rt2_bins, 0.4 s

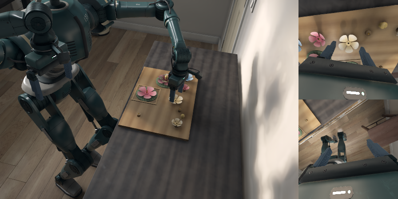R 293 -296 332, 0 0 -100, 0 -100 0, 110. L 515 174 54, 1 0 -100, -5 -100 0, 73. Base. Camera 814 -706 832, -33 67 -67, 87 49 5

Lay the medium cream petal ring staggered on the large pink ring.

0 128 128 128 128 128 128 0 129 126 114 128 128 130 108 128 128 128
